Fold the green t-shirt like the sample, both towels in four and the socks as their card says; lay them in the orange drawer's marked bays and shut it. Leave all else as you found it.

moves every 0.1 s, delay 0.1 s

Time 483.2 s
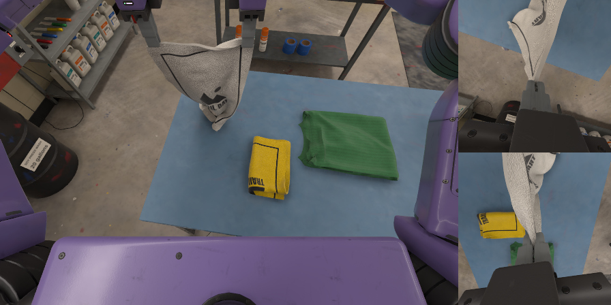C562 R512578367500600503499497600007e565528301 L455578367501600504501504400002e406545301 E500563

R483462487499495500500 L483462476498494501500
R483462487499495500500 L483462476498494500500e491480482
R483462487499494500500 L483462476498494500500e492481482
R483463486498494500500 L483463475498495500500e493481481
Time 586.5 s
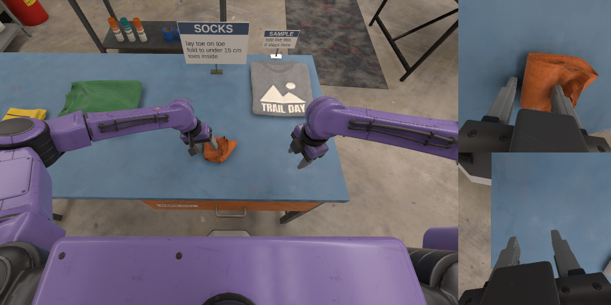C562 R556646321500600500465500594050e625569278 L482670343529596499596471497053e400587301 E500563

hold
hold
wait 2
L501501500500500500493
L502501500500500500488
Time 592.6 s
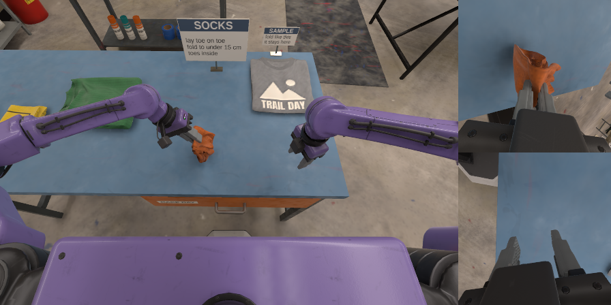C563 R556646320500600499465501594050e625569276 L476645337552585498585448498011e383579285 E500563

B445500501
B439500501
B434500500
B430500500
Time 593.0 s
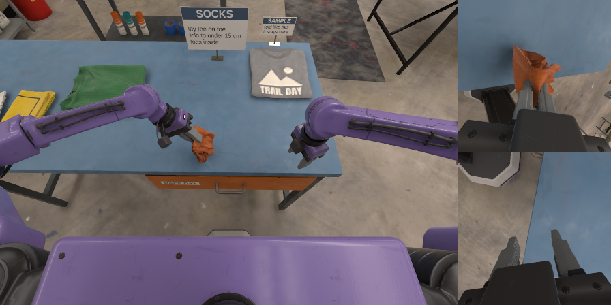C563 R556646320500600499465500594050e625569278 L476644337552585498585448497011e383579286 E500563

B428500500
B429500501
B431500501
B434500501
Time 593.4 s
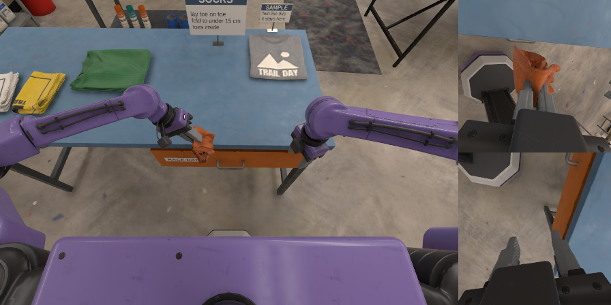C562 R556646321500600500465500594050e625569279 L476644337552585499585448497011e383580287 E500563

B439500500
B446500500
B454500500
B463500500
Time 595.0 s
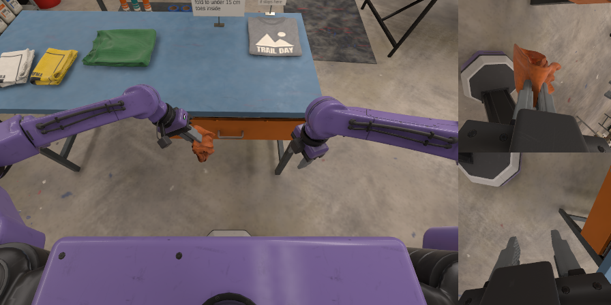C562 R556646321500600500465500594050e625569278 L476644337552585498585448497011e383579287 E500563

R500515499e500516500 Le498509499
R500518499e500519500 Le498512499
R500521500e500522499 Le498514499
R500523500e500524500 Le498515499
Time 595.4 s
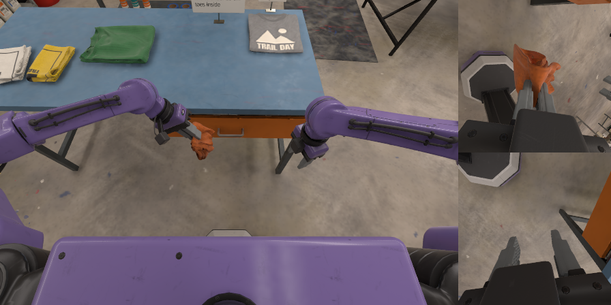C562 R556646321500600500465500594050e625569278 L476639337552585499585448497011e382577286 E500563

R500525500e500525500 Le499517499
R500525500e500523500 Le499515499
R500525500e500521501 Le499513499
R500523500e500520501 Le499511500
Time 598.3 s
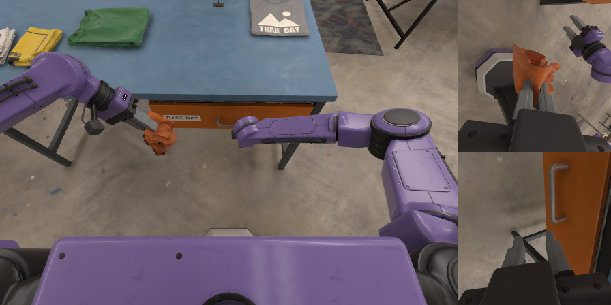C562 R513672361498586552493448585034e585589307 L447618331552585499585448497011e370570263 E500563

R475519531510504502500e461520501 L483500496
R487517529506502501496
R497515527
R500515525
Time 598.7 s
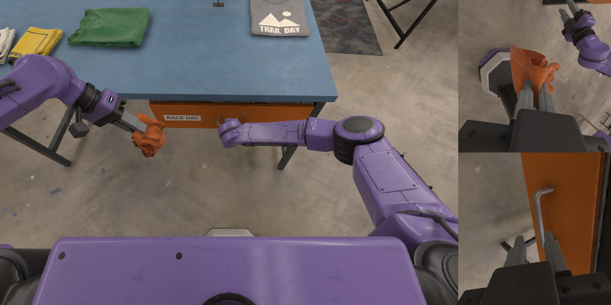C562 R503679372500578562499438578030e571597308 L441618330553585498585447497011e369570258 E500563

R501510518
hold
hold
hold
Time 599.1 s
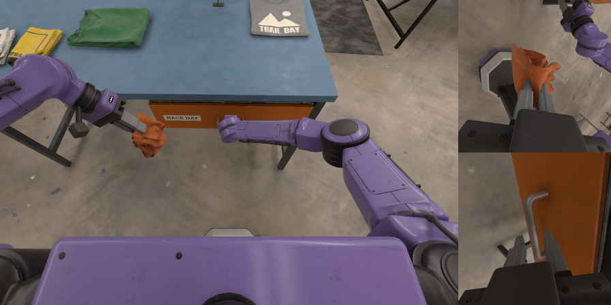C562 R503683379500578563499437578030e566598308 L441618329552585498585448497011e369570258 E500563

hold
hold
hold
R500506503
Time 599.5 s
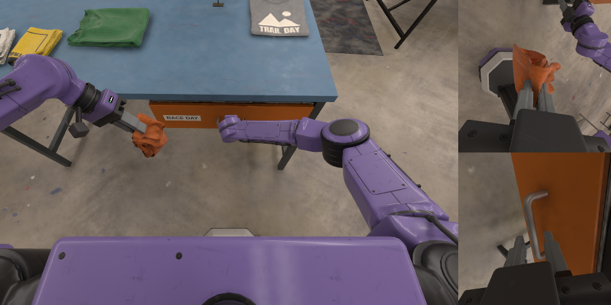C562 R503683379500578563499437578030e566598308 L441618330552585498585448497011e369570258 E500563

R500512507
R500516509
R499516509500500500497
R500514508
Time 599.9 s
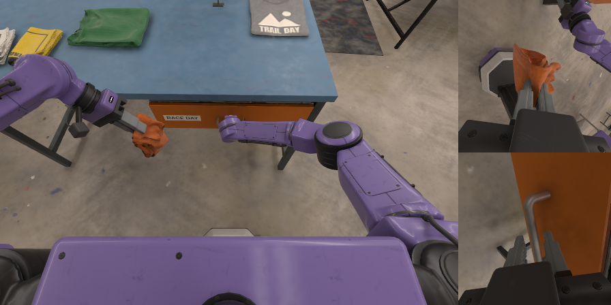C562 R503687381500578563499437578030e563600307 L441618330552585498585448497011e369570258 E500563

R500511508
R500510507
R500508507
R500506505
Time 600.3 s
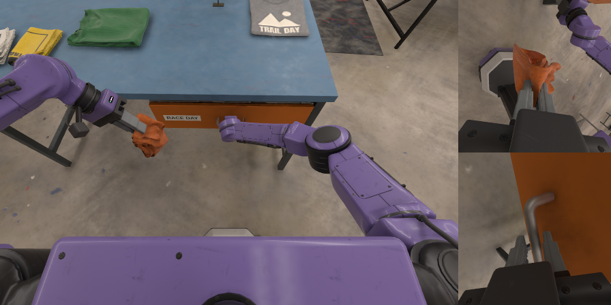C562 R503691384500578563499437578027e559602306 L441618330552585498585448497011e369570259 E500563

hold
hold
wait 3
R500500500500500500473
hold
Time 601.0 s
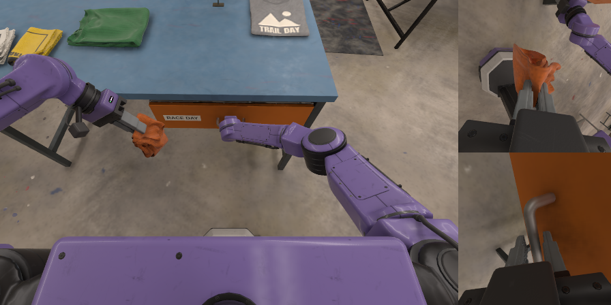C562 R503693385500578563499437578027e556603305 L441618330552585498585448497011e369570258 E500563

R500500499
hold
hold
hold
R500501495e505503499
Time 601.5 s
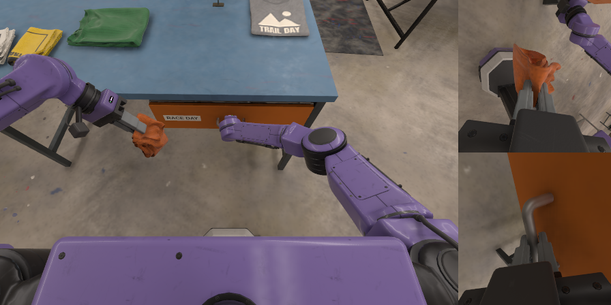C562 R503692385500578563500437578014e557603305 L441618329552585498585448497011e369570258 E500563

R500501491
R500501488
R500501486
R500501481
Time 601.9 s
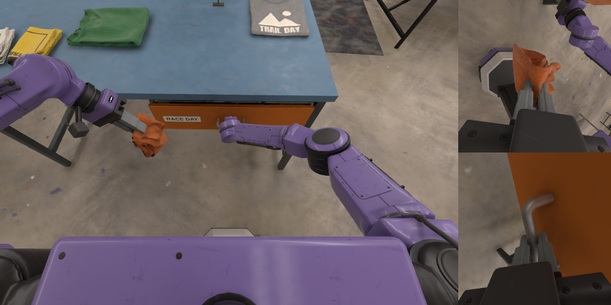C563 R503692383500577563500437577014e559603305 L441618329552585498585448497011e369570258 E500563

R500501475
R500501472
R500501470e516502498
R500501470
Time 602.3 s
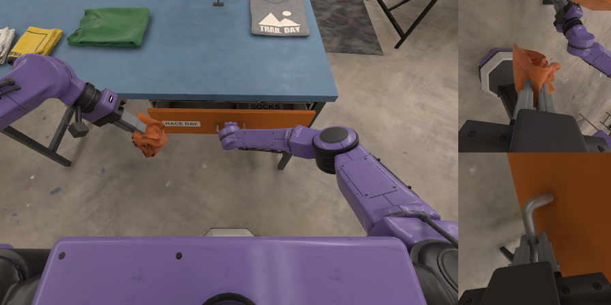C563 R503692375500577564500436577014e564603305 L441618329552585498585448498011e369570258 E500563

R501501470
R501501471
R501501471
R501501470
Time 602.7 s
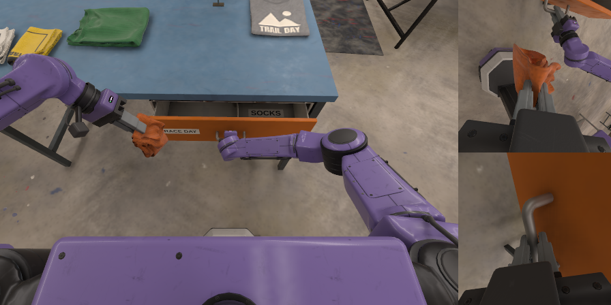C563 R503692365500577564501437577014e569604305 L441618329552585498585448497011e369570258 E500563

R501501470e510505496
R501501470
R501501470
R501501470
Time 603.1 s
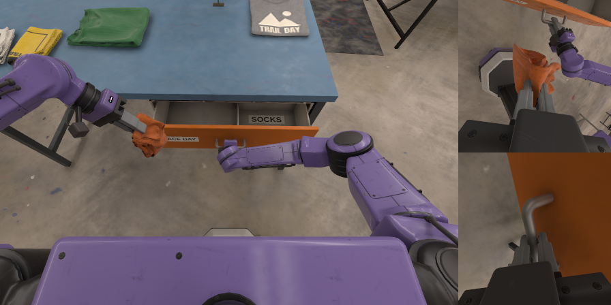C563 R502692355499577563500437577014e572605304 L441618329552585498585448497011e369570258 E500563

R501501469
R501501470e507506495
R501501470e507507494
R502501470e506508494
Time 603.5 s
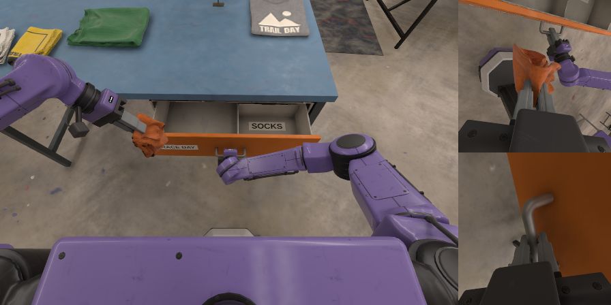C563 R502692345499577563501437577014e575606302 L441618329552585498585448498011e369570258 E500563

R502501469
R502501470
R502501470
R502501470
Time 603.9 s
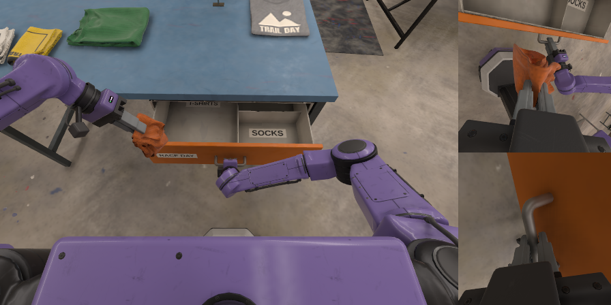C563 R502692335499577563501437577014e576609300 L441618329552585498585447497011e369570258 E500563

R502501470e503509493
R502501474
R502501479
R502501483
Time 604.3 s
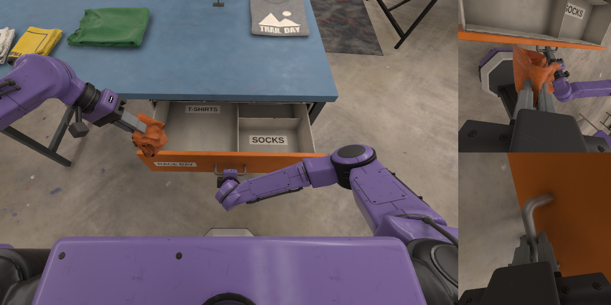C562 R502692325499577563501437577014e577612298 L441618329552585498585448497011e369570258 E500563

R502501485
R502501489
hold
hold
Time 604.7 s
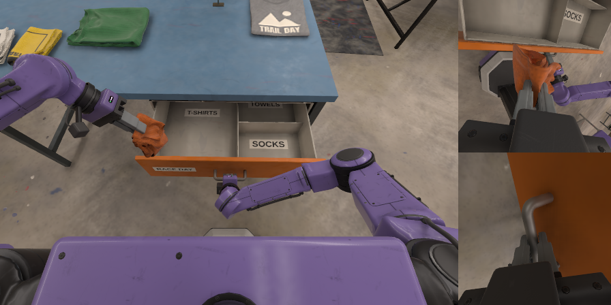C562 R502692320499577563500437577014e577613297 L441618329552585498585448497011e369570258 E500563

hold
R502501490
R502501481
R502501474e502510492
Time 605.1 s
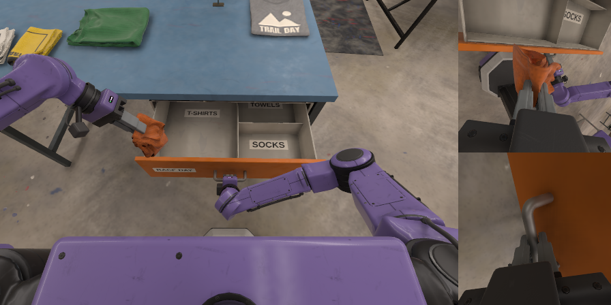C563 R502692319499577563500437577014e577613297 L441618329552585498585448497011e369570258 E500563

R501501472
R501501473 L501499499
R501501473
R501501474
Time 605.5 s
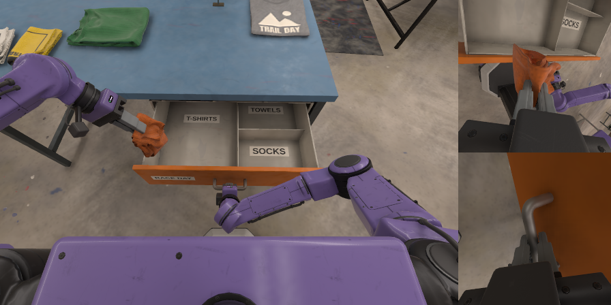C562 R501692310500577563501437577014e577617295 L441618329552585498585448497011e369570258 E500563

R501501473
R500501473
R500501472e499511488
R500501473e499512487
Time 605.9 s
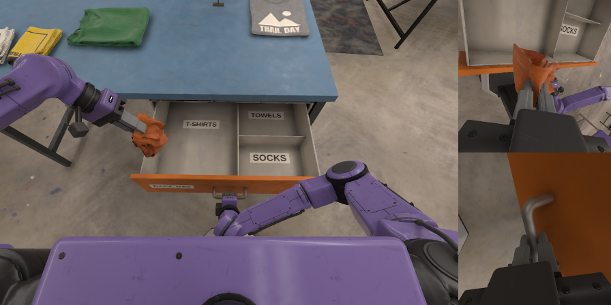C562 R501692302500577564500436577014e577620292 L441618330552585498585448497011e369570258 E500563

R500501473
R500501478
R500501482
R500501486
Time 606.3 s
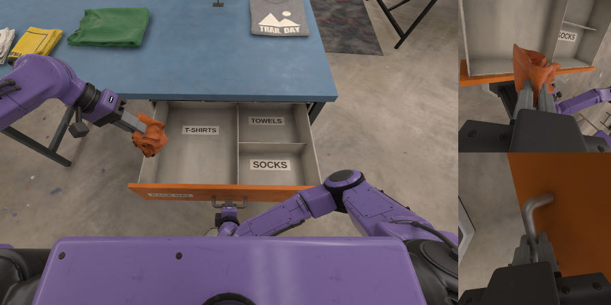C562 R501692294500577564500436577014e576624288 L441618330552585498585448497011e369570258 E500563

R500501488
R500501491
hold
hold
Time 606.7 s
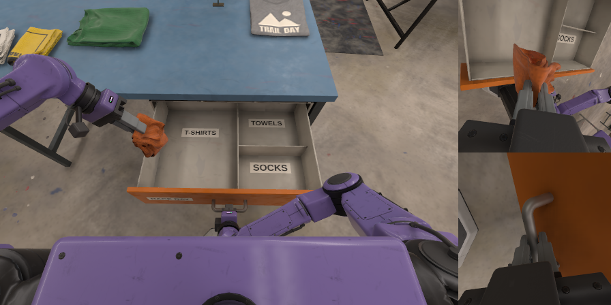C562 R501692291500577564500436577014e576625286 L441618330552585498585448497011e369570258 E500563

hold
R500501493
R500501488
R500501488
hold
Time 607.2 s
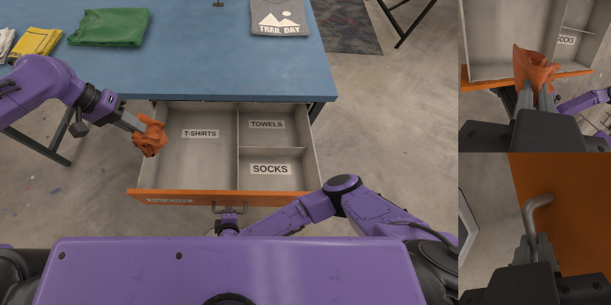C563 R501692288500577564500436577014e575626285 L441618329552585498585448497011e369570258 E500563

hold
R500501498
hold
R500501497
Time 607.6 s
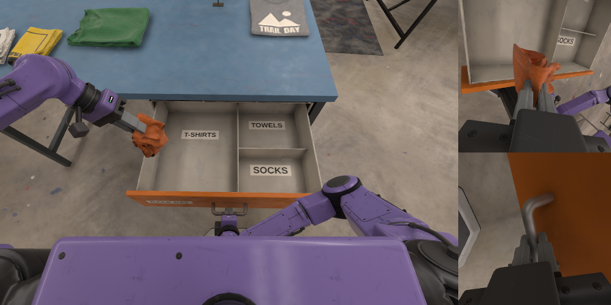C562 R501692288500577563500437577014e575627285 L441618330552585498585448497011e369570258 E500563

R500501493
R500501488
R500501489e497501499
hold
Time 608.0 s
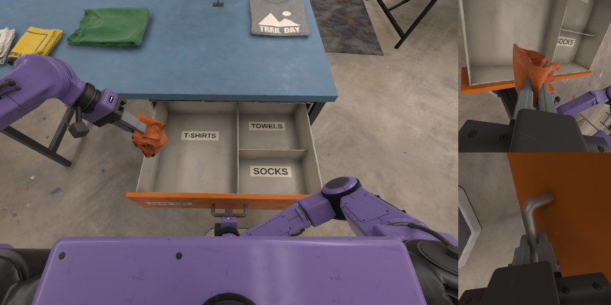C562 R501692286500577563500437577014e575627284 L441618329552585498585448497011e369570258 E500563

R500501497
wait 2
R500501493
R500501488
R500501488
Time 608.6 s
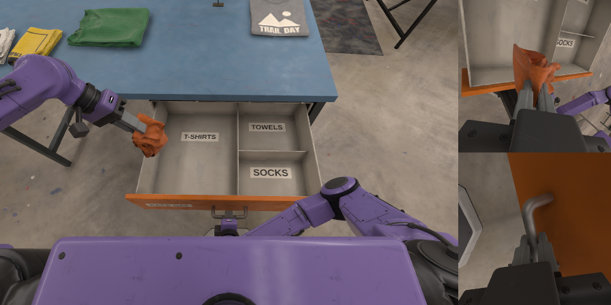C562 R501692285500577563500437577014e574627284 L441618330552585498585448497011e369570258 E500563

hold
hold
hold
hold
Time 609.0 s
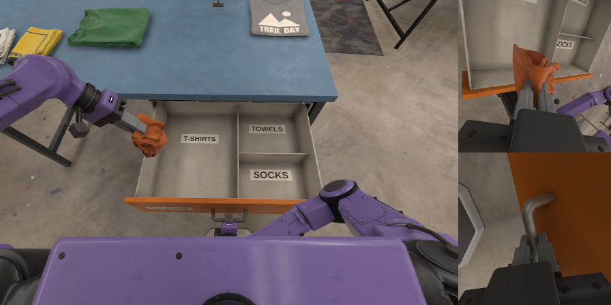C562 R501692282500577563500437577014e574628283 L441618330552585498585448497011e369570258 E500563

hold
R500501493
R500501488e496501500
R500501488
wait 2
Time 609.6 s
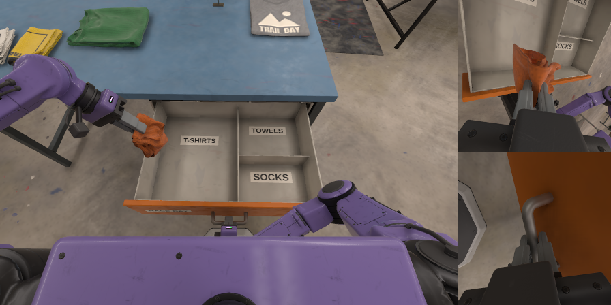C562 R501692279500577563500437577014e573629282 L441618330552585498585448497011e369570258 E500563

hold
L518504499500501500500
L536507497
L550509496500502500500
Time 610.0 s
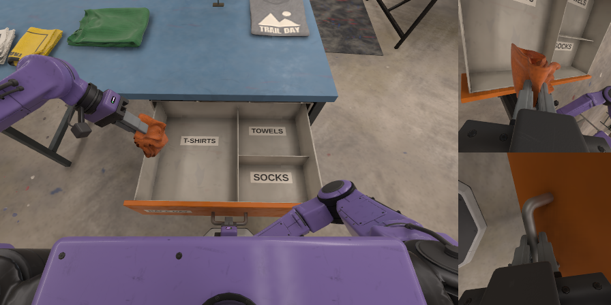C562 R501692279500577563500437577014e573629282 L444619329552585498585448497011e369570259 E500563

Re499500501 L553509496500502499500e511505531
L553509496500502499500e513506533
L553510495500502499500e516506535
L553509496501502499500e519505536
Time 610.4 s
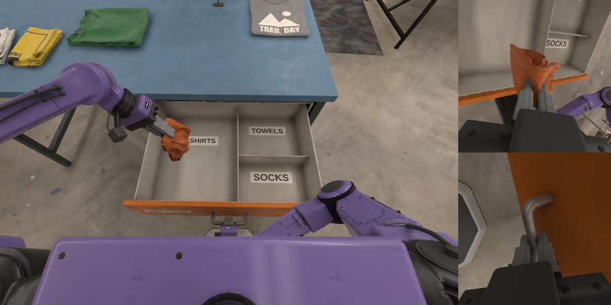C562 R501692279500577563500437577014e573629282 L462622328552585496585448495011e372571270 E500563

L553510496501502499500
L553509496501502499500
L553510495500502500500
L553509496500502500500e530505537
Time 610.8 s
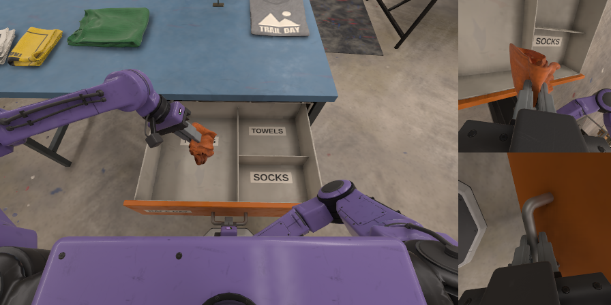C562 R501692279500577563500437577014e573629282 L480626327552585495585448493011e380572283 E500563

L553510496500502499500e534506536
L553513496501503499500e535510533
L552516496501503499500e537509531
L552518496501503499500e540511529
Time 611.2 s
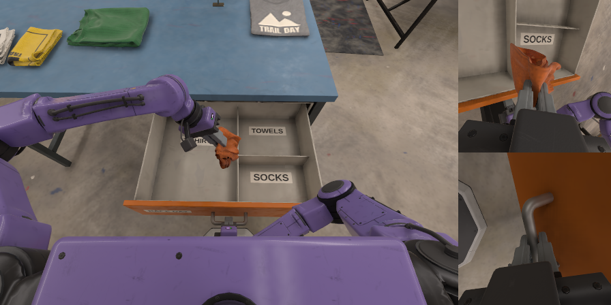C562 R501692279500577563500437577014e573629282 L499630325552585493585448490011e391574296 E500563

L552519496e543510527
L552519496500502499500e544512524
L551520496500503499500e546512521
L551519496501503499500e548513518
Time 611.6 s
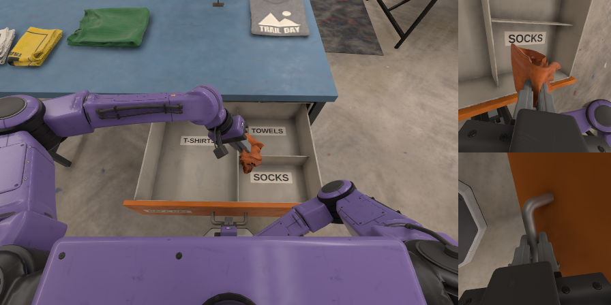C562 R501692279500577563500437577014e573629282 L517637323552585491584448487011e406577306 E500563

L551519496501503499500e550513515
L552519496501502500500e549515511
L550520496500502500500
L542526497
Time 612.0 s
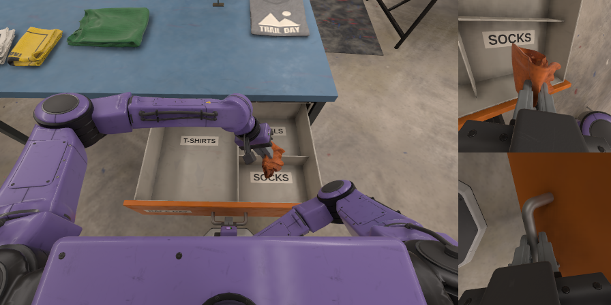C562 R501692279500577563500437577014e573629282 L535644322551585490584448484011e423582311 E500563

L533532499501501499500
L526536500e529524496
L523537501
L523538501
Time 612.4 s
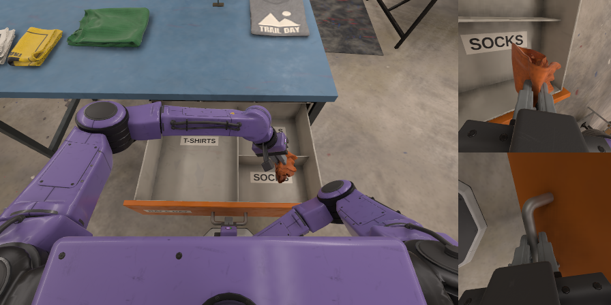C562 R501692279500577563500437577014e573629282 L547655321551585489584448483011e437588312 E500563

L522536501
L516525501
hold
L501503501
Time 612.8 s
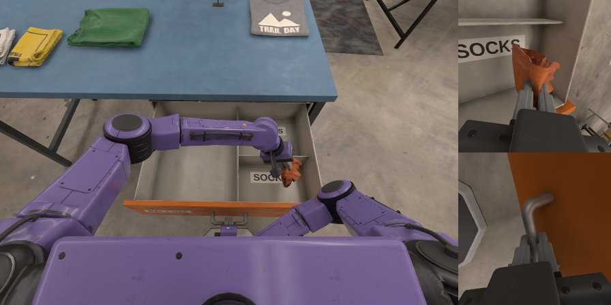C562 R500692279500578563500437578014e573629282 L553666322551585490584448483011e446595309 E500563

hold
hold
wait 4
L504508498e505507497
L508517497e510513494
